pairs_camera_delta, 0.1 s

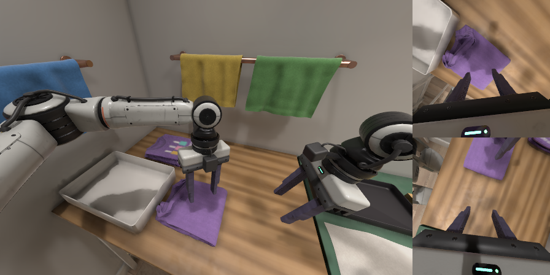R 210 181 377, -29 72 64, 14 -63 77, 65. L -11 171 428, -4 88 47, 90 -17 39, 64. Base. Head 10 35. Camera 1257, 0 -82 -57

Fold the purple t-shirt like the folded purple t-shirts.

R: position x=-29 y=+2 z=+7 rotation rx=+0.1 ry=+0.6 rz=+4.4 grip=+4 | L: position x=-10 y=-2 z=+2 rotation rx=+1.5 ry=-5.3 rz=-5.3 grip=+4 | base forward=+0 left=+0 turn_left=+0.0 | head pan=+0.1 tilt=+0.0
